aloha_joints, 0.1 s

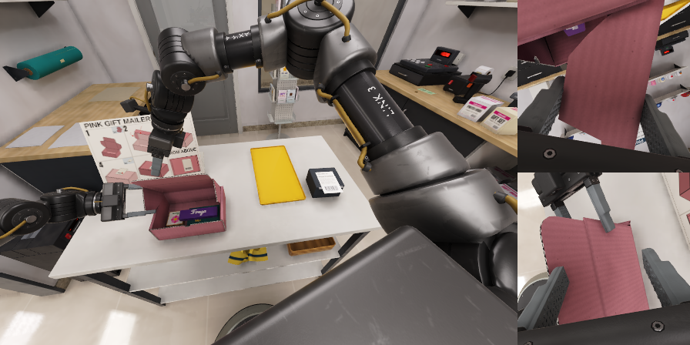R joints 117 7 -110 88 -45 21 -70, 575 61 283, 15 45 -88, 95 -31 0, 75. L joints 77 43 -97 82 -21 49 -159, 573 137 148, -9 -95 -31, 81 -25 53, 71. Torso joints 755. Base. Head -26 46. Camera 123 -34 613, 63 -30 -72, -43 -90 0
[1.352, 0.752, -1.697, 1.433, -0.366, 0.848, -2.767, 0.64, 2.048, 0.120, -1.917, 1.528, -0.784, 0.364, -1.221, 0.68, 0.755, 0.000, 0.000, 0.000, -0.449, 0.798]

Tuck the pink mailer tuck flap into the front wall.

[1.352, 0.750, -1.700, 1.428, -0.366, 0.851, -2.771, 0.61, 2.000, 0.094, -1.917, 1.555, -0.765, 0.296, -1.200, 0.68, 0.755, 0.000, 0.000, 0.000, -0.448, 0.798]
